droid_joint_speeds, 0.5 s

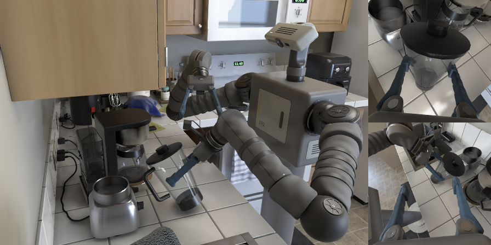R joints 57 35 -17 144 -129 118 -16, 363 -67 1192, 31 72 -62, 92 -39 0, 124. L joints 68 42 -62 131 -148 95 11, 493 48 1046, 47 -44 -76, -68 -73 0, 107. Camera 811 843 1559, -36 -86 -37, -92 38 1

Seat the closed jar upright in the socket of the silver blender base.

[0.00, 0.00, 0.00, 0.00, 0.00, 0.00, 0.00, 0.00, -0.60, 0.30, 0.34, 0.09, 0.24, -1.01, -0.18, 0.21]
